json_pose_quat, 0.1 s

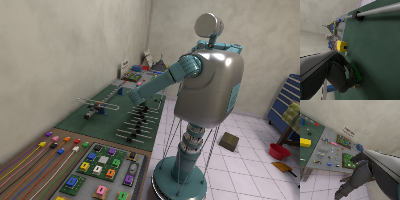R 414 -401 1085, 0 0 -100, 100 0 0, 96, tips 15 -12 123, 21 106 124, 4 106 125. L 484 76 792, 46 27 -85, -50 86 0, 1, tips 18 -34 106, 19 -57 107, 7 -43 71. Base. Camera -285 946 1376, 55 -71 -44, -74 -66 14
{"right": {"position": [0.414, -0.401, 1.085], "rotation": [0.001, -0.707, -0.707, 0.001], "gripper": 0.096, "thumb": [0.015, -0.012, 0.123], "index": [0.021, 0.106, 0.124], "middle": [0.004, 0.106, 0.125]}, "left": {"position": [0.484, 0.076, 0.792], "rotation": [0.268, -0.251, 0.927, 0.072], "gripper": 0.001, "thumb": [0.018, -0.034, 0.106], "index": [0.019, -0.057, 0.107], "middle": [0.007, -0.043, 0.071]}, "base": [0.000, 0.000, 0.000]}

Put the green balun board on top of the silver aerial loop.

{"right": {"rotation": [0.000, -0.707, -0.707, 0.000]}, "left": {"position": [0.484, 0.077, 0.801], "rotation": [0.253, -0.252, 0.932, 0.067], "gripper": 0.000, "thumb": [0.018, -0.037, 0.104], "index": [0.020, -0.052, 0.106], "middle": [0.007, -0.043, 0.068]}}
